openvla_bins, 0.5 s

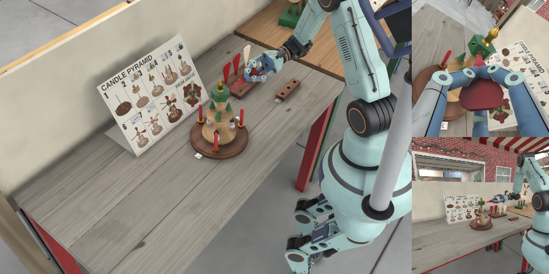R 148 -214 1412, -80 54 -25, -59 -66 46, 0, tips 0 -7 145, 6 1 145, -8 5 146. Base. Camera 1149, -1 -67 -74

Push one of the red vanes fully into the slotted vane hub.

126 129 127 122 132 130 39 128 128 128 128 128 128 128 128 128 128 128 128
